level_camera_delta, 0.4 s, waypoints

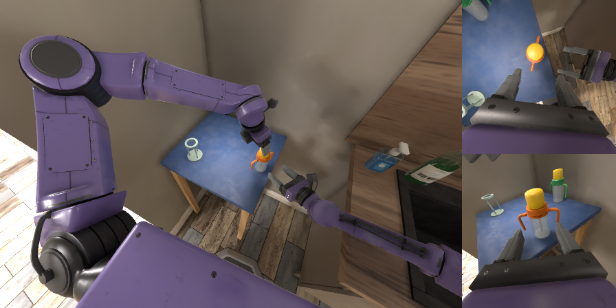R 195 553 331, -47 24 85, 87 0 49, 64. L 102 424 372, 28 94 18, 53 0 -84, 70. Base. Head 22 52. Camera 648, 0 79 61, 100 0 0

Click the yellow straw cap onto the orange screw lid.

done
